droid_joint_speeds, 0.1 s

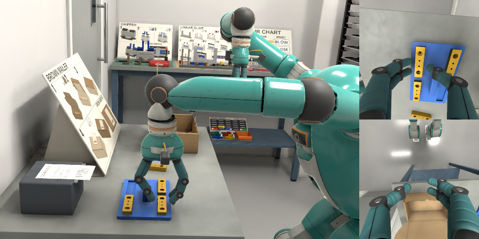R joints 145 61 -71 116 125 -97 1, 366 -69 173, 0 0 -100, 0 100 0, 33, tips 0 -25 145, 12 25 146, -12 25 146. L joints 127 78 -98 65 -71 90 14, 605 419 36, -4 0 -100, 100 3 -4, 30, tips 0 24 145, 12 -23 147, -12 -23 146. Torso joints 337. Base. Camera 621 1230 451, -5 -96 -28, -100 4 5

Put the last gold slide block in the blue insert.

[0.00, 0.00, 0.00, 0.00, 0.00, 0.00, 0.00, 0.73, 0.000, 0.000, 0.000, 0.000, 0.000, 0.000, 0.000, 0.000, 0.000, 0.08, 0.10, 0.06, 0.18, -0.05, 0.10, -0.41, 0.76, 0.000, 0.000, 0.000, 0.000, 0.000, 0.000, 0.000, 0.000, 0.000, 0.000, 0.000, 0.000, 0.00]
